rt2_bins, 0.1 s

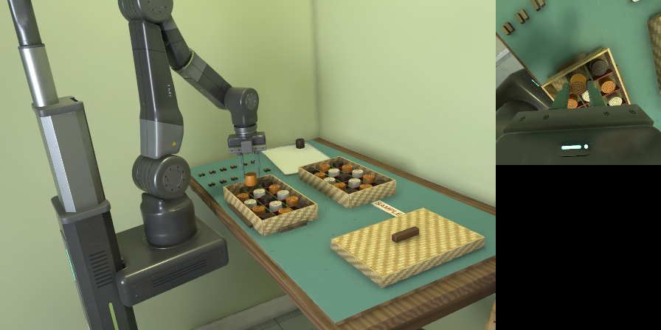R 337 4 90, 0 0 -100, 84 -54 0, 35. Base. Camera -274 -1042 554, 47 81 -34, 84 -53 -10

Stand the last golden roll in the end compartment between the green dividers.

0 128 128 120 128 128 128 175 128 128 128
